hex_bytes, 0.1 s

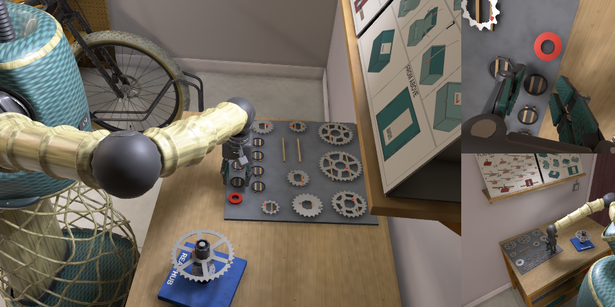R 30 988 990, 0 100 2, -99 0 11, 49. Camera 1044, 1 67 74, 100 -1 0

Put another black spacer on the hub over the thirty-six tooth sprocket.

7E480B80E80781181390A
